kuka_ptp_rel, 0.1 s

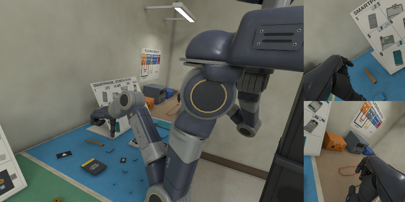R joints 86 35 -82 120 4 -74 41, 482 -359 120, 32 -12 -94, 82 -46 33, 22, tips 17 21 106, 17 72 108, 6 44 75, -10 40 66, -21 39 60. L joints 31 12 -36 121 -6 -79 23, 497 205 116, 30 -5 -95, -93 -25 -28, 63, tips 15 6 124, 15 -100 125, 6 -44 74, -10 -40 66, -21 -39 60. Torso joints 567. Base. Camera -62 542 434, 64 -72 -28, -73 -68 8

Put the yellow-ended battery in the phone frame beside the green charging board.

L: PTP_REL {A1 2.22, A2 -1.73, A3 1.68, A4 1.23, A5 3.09, A6 -0.74, A7 -3.02}
